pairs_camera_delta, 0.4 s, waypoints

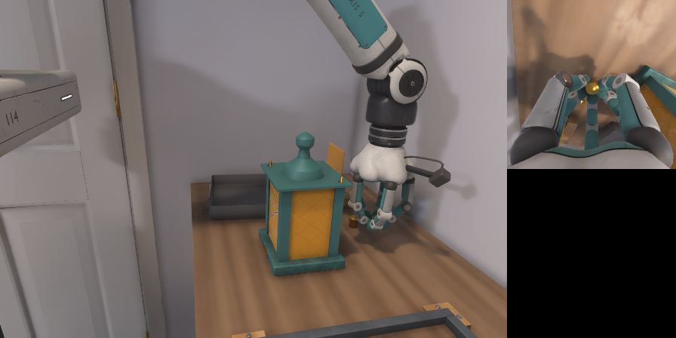R 224 96 600, -2 94 34, -95 -12 29, 8, tips 0 -17 147, 17 3 144, 9 8 144, -3 6 142, -8 -4 143. Base. Camera 342, 1 -94 -34

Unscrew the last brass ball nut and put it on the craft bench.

position x=+0 y=+26 z=+9 rotation rx=+0.1 ry=+0.1 rz=-0.2 grip=-8 thumb thumb_x=+0 thumb_y=+11 thumb_z=-6 index index_x=-7 index_y=-5 index_z=-3 middle middle_x=-4 middle_y=-4 middle_z=-3 ring ring_x=+1 ring_y=-3 ring_z=-2 little little_x=+4 little_y=+3 little_z=-3 | base forward=+0 left=+0 turn_left=+0.0
